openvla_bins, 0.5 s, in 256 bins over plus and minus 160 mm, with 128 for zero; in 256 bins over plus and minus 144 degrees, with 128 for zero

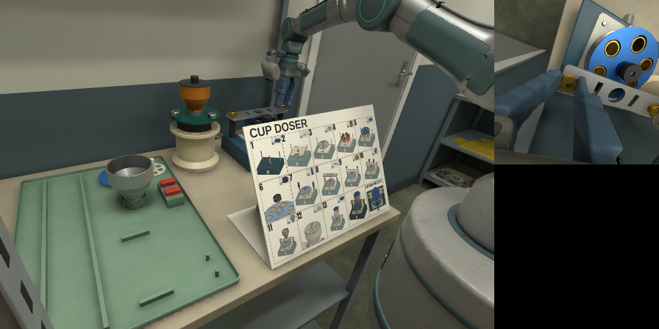R 120 -224 1038, -16 89 44, -77 17 -62, 26. Base. Camera 483, 8 -86 -50

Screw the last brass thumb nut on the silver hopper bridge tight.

128 123 137 124 173 155 0 128 128 128
